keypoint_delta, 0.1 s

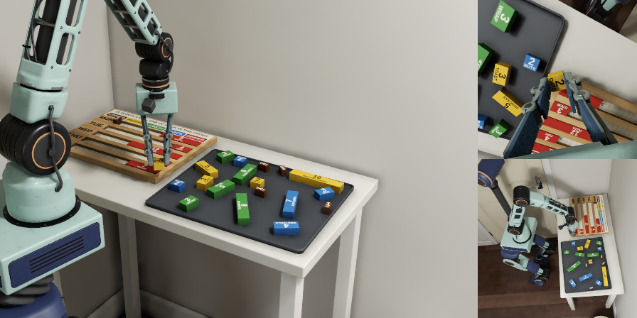R -186 760 1480, -1 100 -1, -99 -1 -16, 25. Base. Camera 845, 1 46 89, 100 -1 0

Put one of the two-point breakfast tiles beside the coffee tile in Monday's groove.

R481499544490499489511500514 B500500500
